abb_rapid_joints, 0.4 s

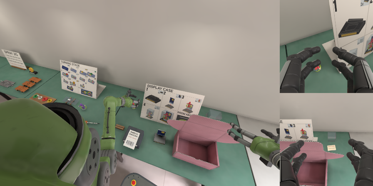R joints 32 -16 38 122 76 -119 106, 501 -289 366, 80 17 -57, 21 -98 0, 105, tips 18 -61 147, 18 60 147, -18 60 147, -18 -60 147. L joints 32 -10 26 88 66 -83 60, 573 316 159, 75 -27 -60, -34 -94 1, 27, tips 19 22 146, 18 -22 146, -18 -22 146, -18 22 146. Torso joints 782. Base. Head 27 48. Camera 103 37 847, 60 31 -74, 46 -89 0
T_ROB_R: MoveAbsJ [31.9,-16.3,38.2,122.4,75.5,-119.3,106.4], vmax, fine, tool0;
T_ROB_R: g_MoveTo 104.7;
T_ROB_R: Set_thumb [18.4,-60.6,146.6];
T_ROB_R: Set_index [18.4,60.2,147.1];
T_ROB_R: Set_middle [-18.4,60.2,147.1];
T_ROB_R: Set_ring [-18.4,-60.2,147.1];
T_ROB_L: MoveAbsJ [31.8,-10.3,26.3,88.0,66.0,-83.3,60.3], vmax, fine, tool0;
T_ROB_L: g_MoveTo 27.3;
T_ROB_L: Set_thumb [18.5,21.6,146.2];
T_ROB_L: Set_index [18.4,-21.7,146.3];
T_ROB_L: Set_middle [-18.4,-21.6,146.5];
T_ROB_L: Set_ring [-18.4,21.7,146.5];
Set_torso [781.5];
Set_base [0.0,0.0,0.0];
Set_head [27.5,47.7];

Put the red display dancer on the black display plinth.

T_ROB_R: g_MoveTo 104.9;
T_ROB_R: Set_thumb [18.4,-60.7,146.6];
T_ROB_R: Set_index [18.4,60.5,147.1];
T_ROB_R: Set_middle [-18.4,60.5,147.1];
T_ROB_R: Set_ring [-18.4,-60.5,147.1];
T_ROB_L: MoveAbsJ [29.1,-7.8,23.6,83.8,51.2,-66.5,68.3], vmax, fine, tool0;
T_ROB_L: Set_index [18.4,-21.7,146.2];
T_ROB_L: Set_middle [-18.4,-21.7,146.4];
T_ROB_L: Set_ring [-18.4,21.7,146.4];
Set_base [0.1,-0.1,0.0];
